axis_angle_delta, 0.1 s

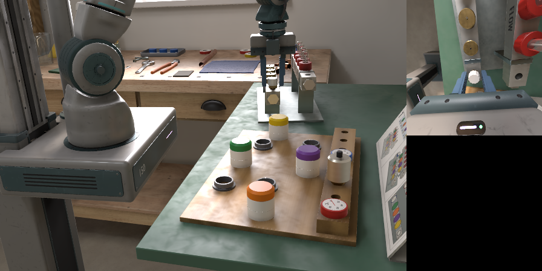R 415 295 107, 0 0 -100, 100 9 0, 33. Base. Camera 484 -824 397, -21 91 -36, 98 21 -6

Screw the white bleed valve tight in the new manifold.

position: 0.0 0.0 0.0; rotation: 0.00 0.00 1.00 25.2
